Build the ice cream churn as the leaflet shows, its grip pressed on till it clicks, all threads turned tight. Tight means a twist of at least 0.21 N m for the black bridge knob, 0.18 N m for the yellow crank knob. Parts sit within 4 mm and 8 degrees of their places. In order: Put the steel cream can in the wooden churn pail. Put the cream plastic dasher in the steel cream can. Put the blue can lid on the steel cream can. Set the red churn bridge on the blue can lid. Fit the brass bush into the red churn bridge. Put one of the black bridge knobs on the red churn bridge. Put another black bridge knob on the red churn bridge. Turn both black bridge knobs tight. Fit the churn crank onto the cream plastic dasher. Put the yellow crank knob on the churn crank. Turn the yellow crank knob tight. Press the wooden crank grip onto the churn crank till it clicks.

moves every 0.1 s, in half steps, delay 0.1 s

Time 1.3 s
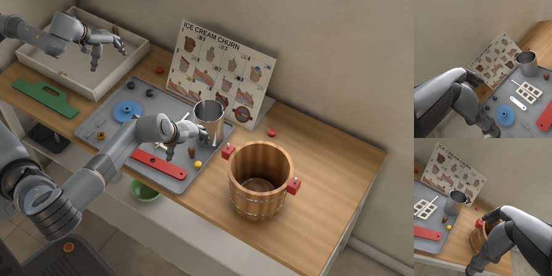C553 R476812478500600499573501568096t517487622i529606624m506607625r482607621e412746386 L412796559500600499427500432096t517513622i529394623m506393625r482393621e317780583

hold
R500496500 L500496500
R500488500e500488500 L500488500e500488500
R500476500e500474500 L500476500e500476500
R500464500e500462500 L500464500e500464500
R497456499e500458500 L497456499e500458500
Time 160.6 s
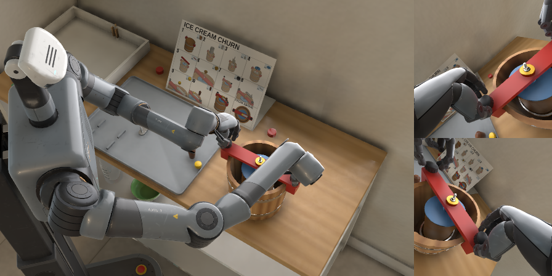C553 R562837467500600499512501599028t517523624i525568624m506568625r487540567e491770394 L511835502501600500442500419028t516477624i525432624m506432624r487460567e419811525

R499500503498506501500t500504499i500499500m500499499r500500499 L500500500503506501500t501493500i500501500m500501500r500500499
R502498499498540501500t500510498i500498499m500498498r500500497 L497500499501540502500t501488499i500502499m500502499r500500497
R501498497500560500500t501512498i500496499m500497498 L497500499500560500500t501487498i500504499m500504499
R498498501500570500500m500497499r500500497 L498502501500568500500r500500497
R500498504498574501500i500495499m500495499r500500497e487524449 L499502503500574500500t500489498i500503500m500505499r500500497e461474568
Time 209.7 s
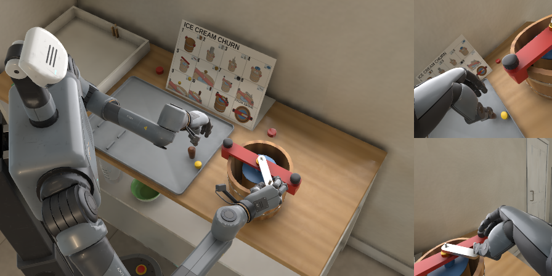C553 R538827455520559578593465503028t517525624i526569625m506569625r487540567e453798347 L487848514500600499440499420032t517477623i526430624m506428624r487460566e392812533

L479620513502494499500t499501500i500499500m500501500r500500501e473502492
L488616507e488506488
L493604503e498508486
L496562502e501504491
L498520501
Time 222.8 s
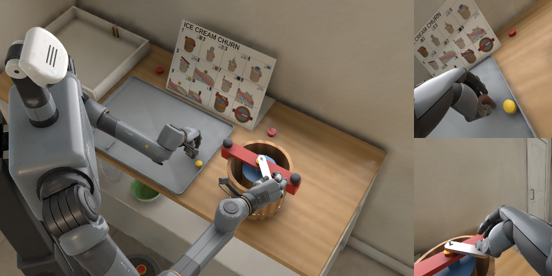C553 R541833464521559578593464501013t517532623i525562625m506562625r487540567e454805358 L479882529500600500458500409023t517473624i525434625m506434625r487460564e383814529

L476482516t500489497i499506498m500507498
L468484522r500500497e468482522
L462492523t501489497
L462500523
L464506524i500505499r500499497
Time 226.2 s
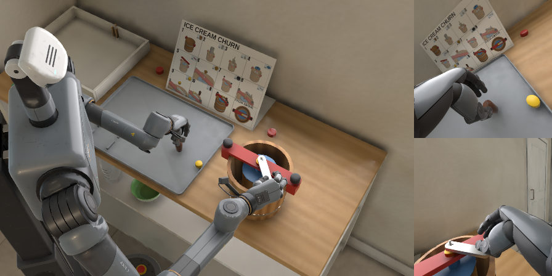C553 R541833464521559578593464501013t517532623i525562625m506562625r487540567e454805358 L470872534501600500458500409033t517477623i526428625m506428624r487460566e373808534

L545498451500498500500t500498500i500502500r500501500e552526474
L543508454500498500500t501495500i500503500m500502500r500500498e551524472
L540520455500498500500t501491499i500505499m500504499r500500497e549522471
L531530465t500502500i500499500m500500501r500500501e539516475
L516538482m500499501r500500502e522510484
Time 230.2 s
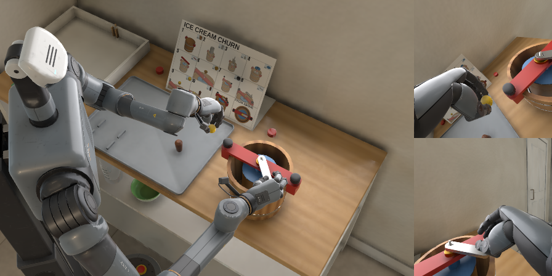C553 R541833464521559578593464501013t517532623i525562625m506562625r487540567e454805358 L499824509500600500426500433018t516472624i525437625m506439625r487458557e406811532

L565456458498568501500
L565474458498570501500
L565488458499568498500
L565500460499568498500
L565510460498568501500
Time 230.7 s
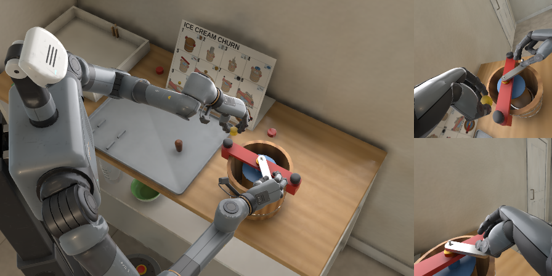C553 R541833464521559578593464501013t517532623i525562625m506562625r487540567e453805358 L517815498500600501400500491018t516472624i525437625m506439625r487458557e420804537

L564520460498568501500
L564530460497568499500
L559540465497560499500
L550550468497546499500
L534544477497528499500
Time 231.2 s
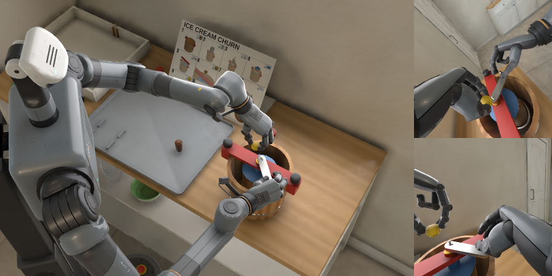C553 R541833464521559578593464501013t517532623i525562625m506562625r487540567e454805358 L533821487500600500413500549018t516472624i525437625m506439625r487458557e433796537

L514522492500512500500
L502508499500502500500
hold
L498502501
hold
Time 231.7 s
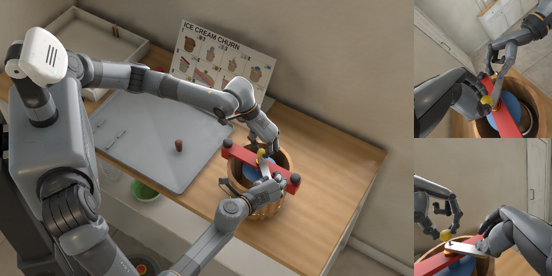C553 R541833464521559578593464501013t517532623i525562625m506562625r487540567e454805358 L537826485500600500417500556018t516472624i525437625m506439625r487458557e437795535

hold
L503504497
L504506494
L502510495
L502512499
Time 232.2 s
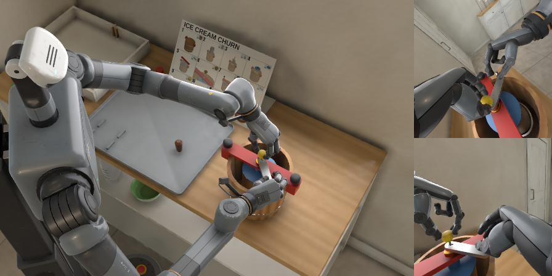C553 R541833464521559578593464501013t517532623i525562625m506562625r487540567e454805358 L537827484500600500417500556018t516472624i525437625m506439625r487458557e437795534

L501510502
hold
hold
hold
L497504499500502500500
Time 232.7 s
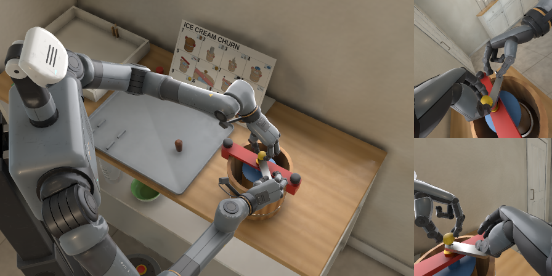C553 R541833464521559578593464501013t517532623i525562625m506562625r487540567e454805358 L537828485500600499417500556018t516472624i525437625m506439625r487458557e437795534

L497510499500508500500t502489497r500499499
L498512501501538502500
L498508501501572502500
L497508503501588502500
L500508504501592502500
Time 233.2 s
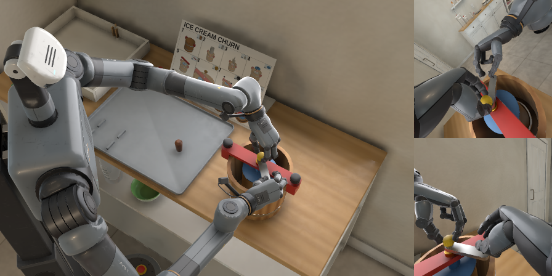C553 R541833464521559578593464501013t517532623i525562625m506562625r487540567e453805358 L537829484500600500442500582018t518472623i525436625m506439624r486457556e441791535

L500508504501592502500
L500508504499592503500
L500506504502590504500
L500506504502586504500t500491498i500506499m500503499
L498504505501556502500t500497500i500502500m500501500
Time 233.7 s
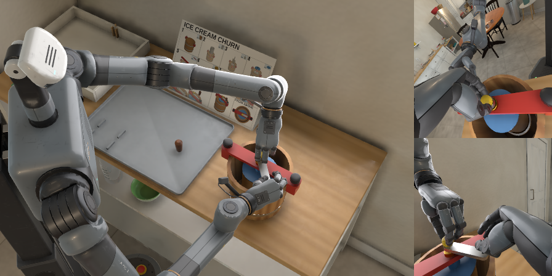C553 R541833464521559578593464501013t518532623i525562625m506562625r487540567e453805358 L537829484500600500522500598018t518471623i525436625m506439624r486457556e458777523

Rt499501500 L498502505501522502500t500501500i500499500m500499500
Rt498501500 Lt500501500m500499500
L498504505503496501500t500502500i500499500m500498500
L499504503502468499500t500503500i500498500m500498500
L500504500502434499500t500505500i500496500m500494500r500500501
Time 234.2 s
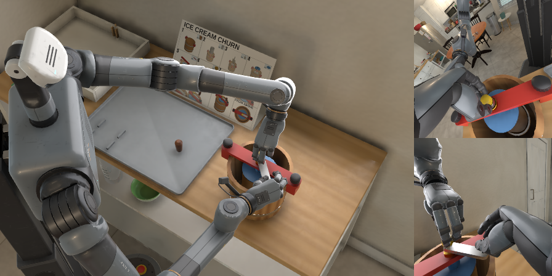C553 R541833464521559578593464501013t517532624i525562625m506562625r487540567e454805358 L537829484500600500535500594022t518473624i525433625m506437624r486457556e463771515

L498504501499412498500t499503500i500495499m500491500r500501505
L498500501499400498500t499502500i500497500r500503506
Rt501500500 L499498498499394498500i500499500m500497500r500502507
L500498494498394496500r500501505
L500498494498394496500r500500504
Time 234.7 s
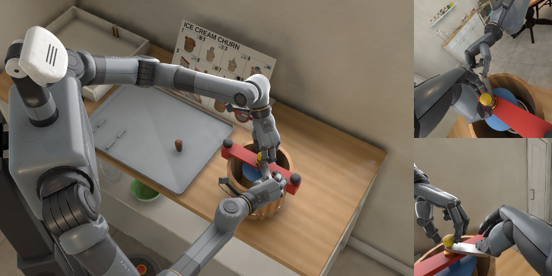C553 R541833465521559578593464502013t516533624i525562625m506562625r487540567e454805358 L537830485499600501451499587032t517477624i526429625m506428624r487460563e446787533

L501496493498394496500r500500503
L503496497498396496500
L501498497500396496500
L501496497501394497500
L503496497501392497500
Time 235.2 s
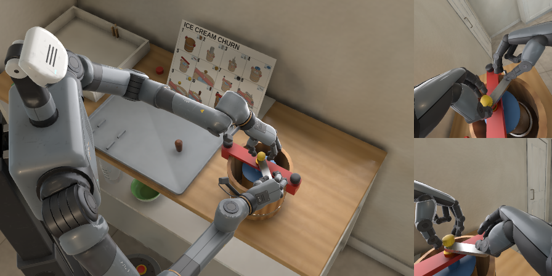C553 R541833464521559578593464501013t517533624i525562625m506562625r487540567e454805358 L537830485499600500400499508032t517477624i526429625m506429624r487460567e435799531

L504498498501394497500
L502498499501394497500e537500424
L500498500501416497500t499495500i499506500m500505500e540484451
L500496500504458498500m500510500
Li499506500m500505500
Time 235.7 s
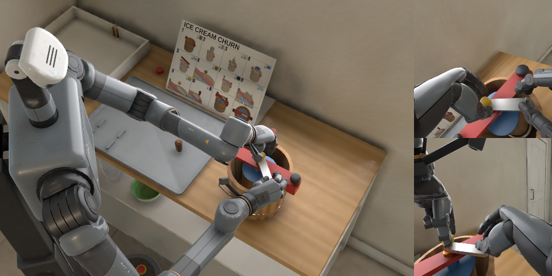C553 R541833464521559578593464501013t517533624i525562625m506562625r487540567e453805358 L537830484500600499429500430027t517475624i525432625m506431624r487460567e442802513

Lt500496500i499506500m500505500
Lt500498499i500502499m500500499
Lt501494499i500503499m500502499r500500498
L500500500t501490497i500503498m500504498r500500497
hold
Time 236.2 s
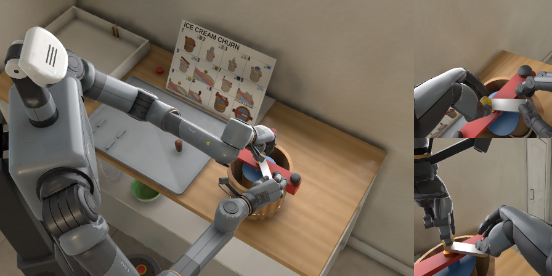C553 R541833464521559578593464501013t517533624i525562625m506562625r487540567e453805358 L537830485500600500430500429020t517472624i525437624m506436624r487460566e443801512

Lt501490498i500505499m500506499r500500497
Lr500500497
L501502502500526500500m500505498
L500506500498572501500r500500497
L497508499499602503500t500490497i500503499e463496587
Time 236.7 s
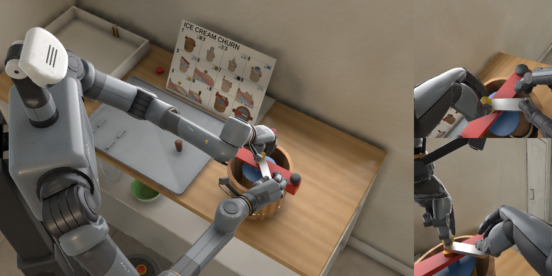C553 R541833464521559578593464501013t517533624i525562625m506562625r487540567e453805358 L538830484500600500420500440018t517472624i525438624m506437624r487460561e442801514

L496508502499614503500
L497510503499616503500r500499497
L497510503499616503500
L499510503499614503500
L499512503499612503500
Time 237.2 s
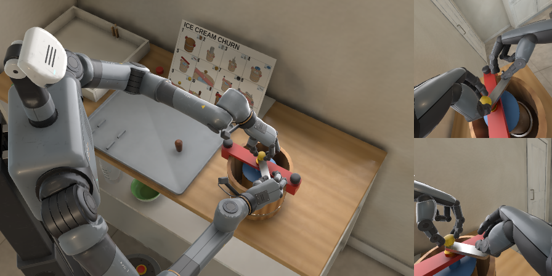C553 R541833464521559578593464501013t517533624i525562625m506562625r487540567e454805358 L537830484500600501408500540018t517471623i525438624m506437624r487459557e436795535

L500512504499610503500i500504499r500499499
L500512506500610504500
L500512506500610504500
L500510506500612504500
L500508504500598504500t499494499i500503500m500503500
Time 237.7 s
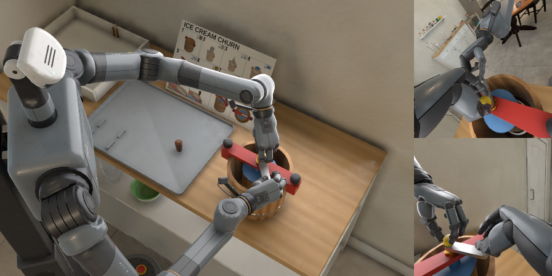C553 R541833464521559578593464501013t517533624i525562625m506562625r487540567e454805358 L537829484501600500486500599018t518471623i525437624m506437624r486458556e450781534

L502506504499560503500t500499500i500501500m500501500
Rt499500500 L501504502501512502500t500501500i500499500m500499500
L499506503501456502500t500502500m500499500
L499506503500414500500t499502500i500498500m500498500
L499504503499394498500t500502500i500498500m500497500
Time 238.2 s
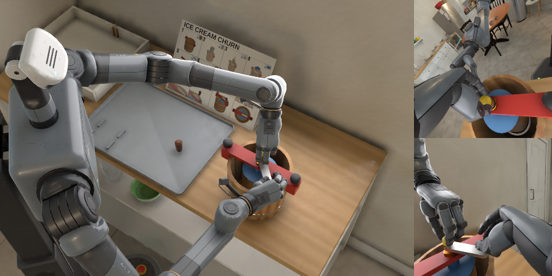C553 R541833464521559578593464501013t517533624i525562625m506562625r487540567e454805358 L537830484499600500499500600022t518473623i525435625m506435624r486458556e457776526

L500502500499388498500t500502500i500497500m500497500
L500500496498390496500i500498499m500497499
L500498494498394496500
L500498494499392498500m500499500e463554483
L502498495499388498500t500501500i500498500r500501504
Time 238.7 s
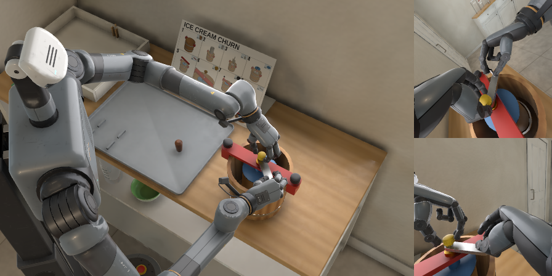C553 R541833464521559578593464501013t516533624i525562625m506562625r487540567e454805358 L537830485499600500415499553027t518475623i525432624m506431623r486458556e439788540

L503498497500384496500m500499501r500502506
L501498497501382497500t499500501r500502510
L501498497501382497500t499496501i499505501m500504501e532524415
L502498499504384498500t499496500i499509500
L500498500504418498500t500494500i500504500m500505500
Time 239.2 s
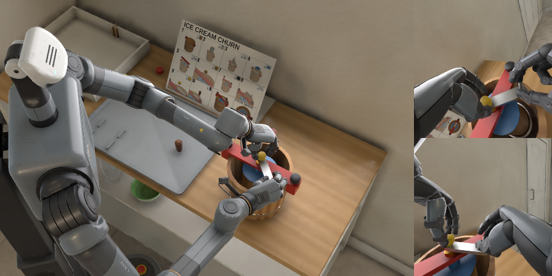C553 R541833464521559578593464501013t516533624i525562625m506562625r487540567e453805358 L538830485501600499414500449026t517474624i525432625m506432625r487460566e439800524

L499498498502464499500t500499500i500505500m500506500
L498500501t501497499i500501499m500501499
L497500503501500502500t501493498i500503499m500502499r500500498
Lt501491498r500500497
Li500503499m500502499
